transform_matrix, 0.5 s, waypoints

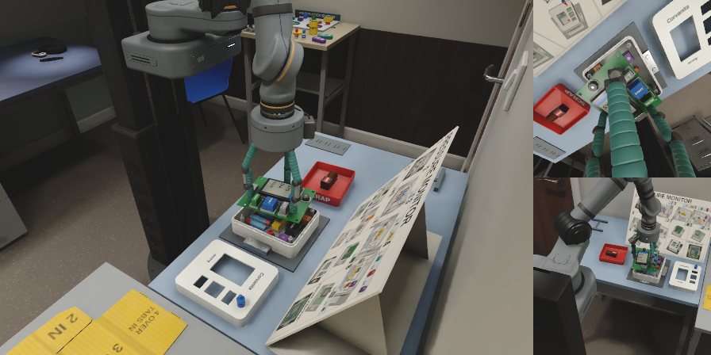R 487 -194 85, 1 -1 -100, 12 -99 1, 99. Base. Camera 797 -723 588, -43 68 -60, 85 53 -1
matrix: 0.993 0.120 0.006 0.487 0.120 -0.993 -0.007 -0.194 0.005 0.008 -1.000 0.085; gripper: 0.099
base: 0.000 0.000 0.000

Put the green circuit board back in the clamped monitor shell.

matrix: 1.000 0.001 0.006 0.493 0.001 -1.000 -0.007 -0.214 0.006 0.007 -1.000 0.076; gripper: 0.083
base: 0.000 0.001 0.000
